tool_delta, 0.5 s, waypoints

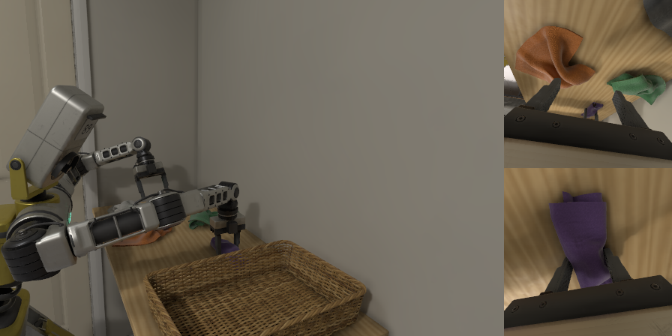R -64 515 1065, 2 100 1, 88 -2 48, 54. L -376 397 1309, 34 89 -30, 78 -9 61, 90. Base. Camera 532, 1 21 98, 100 -4 0

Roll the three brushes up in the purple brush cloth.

R500500500500500500493 B500500500
